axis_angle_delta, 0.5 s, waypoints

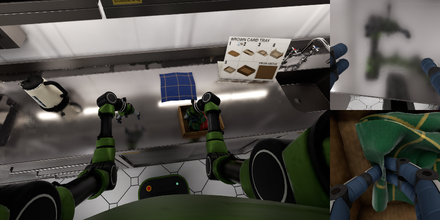R 490 -243 35, 2 0 -100, -2 -100 0, 0, tips 0 -11 145, 12 5 147, -12 7 147. L 529 151 82, 0 4 -100, 0 -100 -4, 100, tips 0 59 146, 12 -58 147, -12 -58 147. Base. Camera 99 -10 927, 48 -7 -88, -15 -99 0

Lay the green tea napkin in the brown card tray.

right position: -0.1 0.0 -1.0; rotation: -0.20 0.89 0.42 1.2; gripper: 0.0; thumb: 0.0 3.0 -1.9; index: 0.0 -2.4 -1.4; middle: 0.0 -2.5 -1.4
left position: 0.1 0.0 0.1; rotation: -1.00 0.01 0.00 0.5; gripper: 10.0; thumb: 0.0 0.0 0.0; index: 0.0 0.0 0.0; middle: 0.0 0.0 0.0
base: 0.0 0.0 0.0
